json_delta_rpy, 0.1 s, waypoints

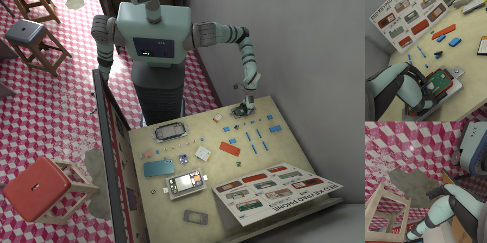R 185 -491 469, 81 -51 -27, 3 50 -87, 81, tips 13 -10 103, 18 89 104, 3 90 105. L 272 510 836, 6 -12 -99, -94 -35 -1, 8, tips 14 -24 90, 15 -53 92, 6 -36 55. Base. Camera 789 121 1759, -42 4 -91, -3 100 6

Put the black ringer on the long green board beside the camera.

{"right": {"position": {"x": 0.3, "y": -0.5, "z": -0.1}, "rotation": {"roll": -0.3, "pitch": 0.4, "yaw": 0.2}}, "left": {"position": {"x": -1.0, "y": 3.4, "z": 12.2}, "thumb": {"thumb_x": 0.1, "thumb_y": -0.1, "thumb_z": 0.0}, "index": {"index_x": 0.0, "index_y": -2.1, "index_z": 0.0}, "middle": {"middle_x": 0.0, "middle_y": 0.0, "middle_z": 4.0}}, "base": {"forward": 0.2, "left": 1.0, "turn_left": -0.1}}
